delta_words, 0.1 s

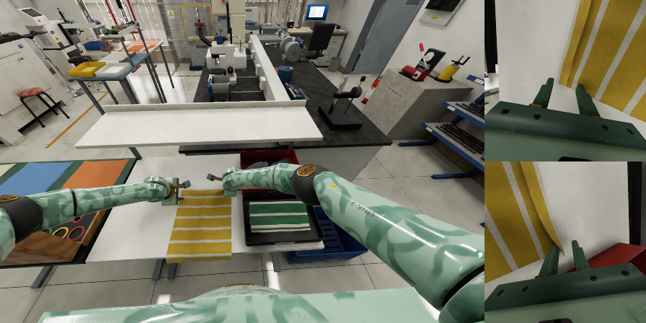R -65 654 433, -16 88 45, -1 -46 89, 26. L -285 654 395, 6 88 47, 6 47 -88, 44. Base. Head -3 48. Camera 686, 0 74 67, 100 0 0

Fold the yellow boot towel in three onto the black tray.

R down 3 away 5 tipright 1 L left 1 up 4 away 9 tipaway 0 open 10 B500500500 E499500
